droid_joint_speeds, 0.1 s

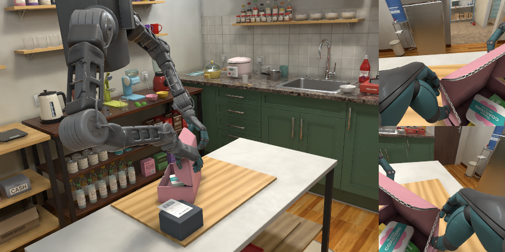R joints -3 44 -58 113 -3 -38 75, 287 -60 184, -13 42 -90, 99 14 -8, 41, tips 14 18 125, 21 75 125, 4 75 126, -12 75 122. L joints 36 62 -97 108 10 -14 79, 312 163 181, -23 -36 -90, -91 40 8, 29, tips 14 -29 123, 21 -71 125, 4 -73 124, -13 -76 122. Torso joints 668. Base. Camera 358 -1312 768, -4 95 -32, 100 2 -7

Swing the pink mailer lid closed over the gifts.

[0.02, -0.10, -0.02, -0.03, -0.02, -0.06, -0.02, 0.58, 0.000, 0.000, 0.000, 0.000, 0.000, 0.000, 0.000, 0.000, 0.000, 0.000, 0.000, 0.000, -0.01, -0.05, 0.01, 0.00, 0.00, -0.05, 0.00, 0.75, 0.000, 0.021, 0.009, 0.000, 0.000, 0.000, 0.000, 0.000, 0.000, 0.000, 0.010, 0.000, 0.000, 0.000, 0.000, 0.00]
